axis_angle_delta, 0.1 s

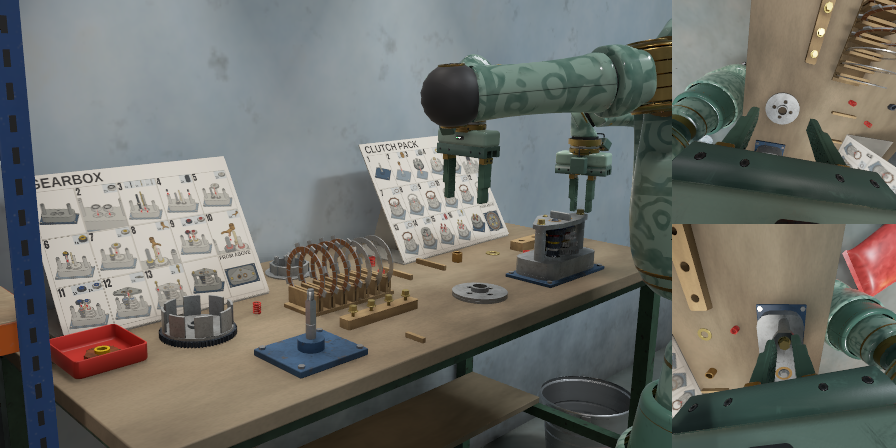R 369 -136 141, -1 1 -100, -97 -22 1, 22. L 377 267 217, 1 0 -100, 100 -2 1, 67. Base. Camera -477 1364 466, 72 -65 -22, -67 -74 0

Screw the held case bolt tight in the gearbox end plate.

right position: 0.0 -0.1 0.0; rotation: 0.01 -0.01 1.00 29.5
left position: 0.0 0.0 0.0
